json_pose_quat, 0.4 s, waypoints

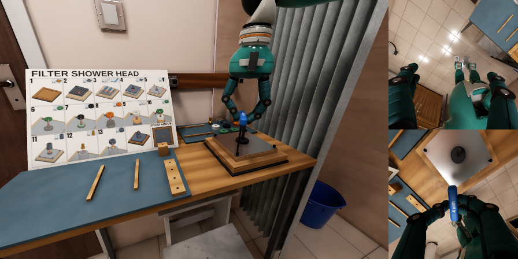R 276 -403 156, 1 2 -100, -92 -39 -2, 10, tips 0 -13 145, 12 14 146, -12 14 146. L 341 184 389, 0 0 -100, 0 -100 0, 126, tips 0 75 145, 12 -74 147, -12 -74 147. Base. Head -52 22. Camera 165 -73 252, 58 -73 -37, -78 -62 0
{"right": {"position": [0.276, -0.403, 0.156], "rotation": [0.011, -0.835, 0.550, -0.002], "gripper": 0.010, "thumb": [0.000, -0.013, 0.145], "index": [0.012, 0.014, 0.146], "middle": [-0.012, 0.014, 0.146]}, "left": {"position": [0.341, 0.184, 0.389], "rotation": [0.000, 1.000, 0.000, -0.002], "gripper": 0.126, "thumb": [0.000, 0.075, 0.145], "index": [0.012, -0.074, 0.147], "middle": [-0.012, -0.074, 0.147]}, "base": [0.000, 0.000, 0.000], "head": [-0.900, 0.383]}

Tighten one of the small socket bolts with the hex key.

{"right": {"position": [0.277, -0.403, 0.153], "rotation": [0.009, -0.710, 0.705, 0.001], "gripper": 0.000, "thumb": [0.000, 0.006, 0.135], "index": [0.012, -0.002, 0.140], "middle": [-0.012, -0.002, 0.140]}, "left": {"position": [0.342, 0.184, 0.389]}}
